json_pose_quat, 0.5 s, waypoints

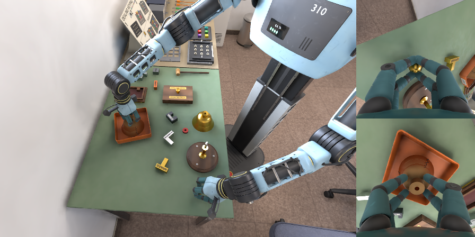R 592 -279 77, 0 -1 -100, 9 -100 1, 30, tips 18 -23 131, 19 23 131, -19 23 131, -19 -23 131. L 528 142 45, 29 -37 -88, 41 -79 46, 0, tips 20 4 129, 19 -4 129, -19 -7 130, -19 5 131. Base. Camera 690 212 749, -34 -45 -83, -81 59 1
{"right": {"position": [0.592, -0.279, 0.077], "rotation": [0.003, 0.999, 0.046, 0.001], "gripper": 0.030, "thumb": [0.018, -0.023, 0.131], "index": [0.019, 0.023, 0.131], "middle": [-0.019, 0.023, 0.131], "ring": [-0.019, -0.023, 0.131]}, "left": {"position": [0.528, 0.142, 0.045], "rotation": [0.221, 0.940, 0.240, 0.096], "gripper": 0.000, "thumb": [0.020, 0.004, 0.129], "index": [0.019, -0.004, 0.129], "middle": [-0.019, -0.007, 0.130], "ring": [-0.019, 0.005, 0.131]}, "base": [0.000, 0.000, 0.000]}

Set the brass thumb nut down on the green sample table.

{"right": {"position": [0.552, -0.256, 0.145], "rotation": [-0.031, 0.995, 0.088, 0.041], "gripper": 0.029}, "left": {"position": [0.529, 0.142, 0.045], "thumb": [0.019, 0.002, 0.127], "index": [0.019, 0.004, 0.125], "middle": [-0.019, 0.004, 0.125], "ring": [-0.019, -0.007, 0.124]}}
